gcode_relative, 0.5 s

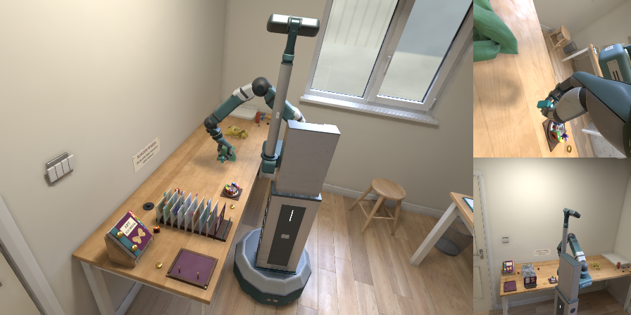R 97 433 132, -28 7 -96, 29 -94 -15, 9, tips 15 35 124, 21 60 125, 4 59 125. Base. Camera -1197 305 967, 84 3 -53, 9 -99 9

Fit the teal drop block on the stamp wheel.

G91 G1 X0.0 Y0.0 Z0.0 A0.0 B0.0 C0.0 S0.0
M100 (thumb) 0.1 -1.3 1.2
M100 (base) -149.3 8.6 -6.8
